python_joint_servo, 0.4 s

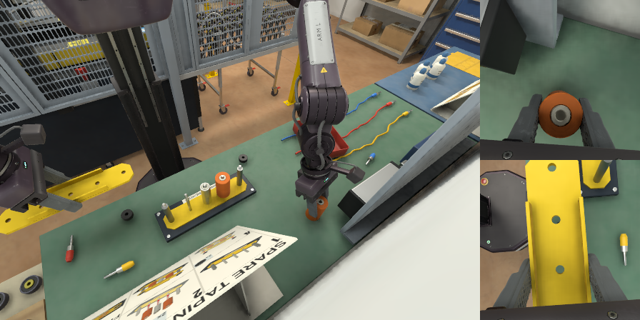R joints 95 77 -116 118 -57 6 -141, 376 -256 168, 0 34 -94, 100 0 0, 56. L joints 77 27 -113 59 -44 -12 -44, 649 236 52, 36 7 -93, 19 -98 0, 39. Torso joints 859. Base. Camera 760 -99 581, -52 36 -78, 54 84 3
right.servo_j([1.652, 1.341, -2.032, 2.062, -0.998, 0.109, -2.463])
right.gripper.move(0.056)
left.servo_j([1.338, 0.476, -1.977, 1.033, -0.762, -0.205, -0.773])
left.gripper.move(0.039)
torso.move(0.859)
base.move(0.000, 0.000, 0.000)

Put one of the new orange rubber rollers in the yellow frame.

right.servo_j([1.653, 1.342, -2.031, 2.063, -0.999, 0.110, -2.463])
right.gripper.move(0.040)
left.servo_j([1.338, 0.481, -1.978, 1.037, -0.761, -0.205, -0.774])
left.gripper.move(0.025)
